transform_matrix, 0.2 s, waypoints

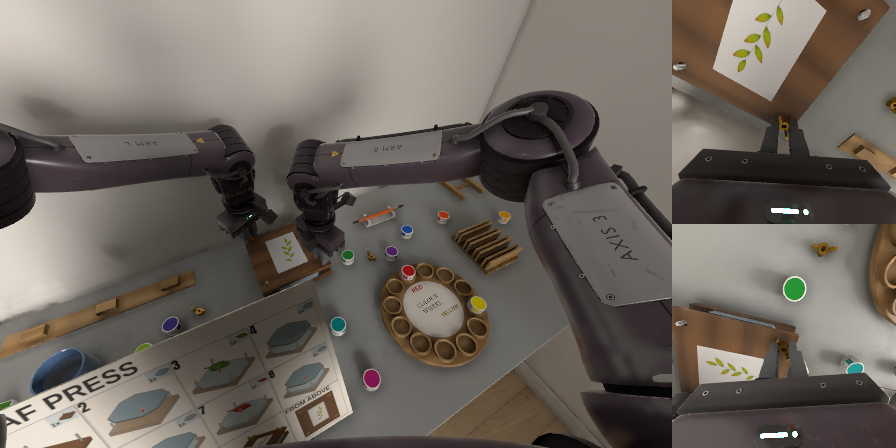R 510 10 73, 0 0 -100, -73 -68 0, 13. L 583 199 74, 7 9 -99, -78 63 0, 13. Base. Camera 137 -4 601, 67 -4 -74, -6 -100 0
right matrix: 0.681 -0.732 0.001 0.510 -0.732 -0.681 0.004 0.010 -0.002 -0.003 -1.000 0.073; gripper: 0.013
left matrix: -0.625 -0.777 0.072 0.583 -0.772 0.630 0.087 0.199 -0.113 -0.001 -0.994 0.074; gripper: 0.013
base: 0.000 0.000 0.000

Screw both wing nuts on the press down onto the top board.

right matrix: 0.232 -0.973 -0.001 0.509 -0.973 -0.232 -0.002 0.009 0.002 0.001 -1.000 0.073; gripper: 0.000
left matrix: -0.917 -0.371 0.150 0.582 -0.365 0.929 0.063 0.200 -0.162 0.003 -0.987 0.074; gripper: 0.000
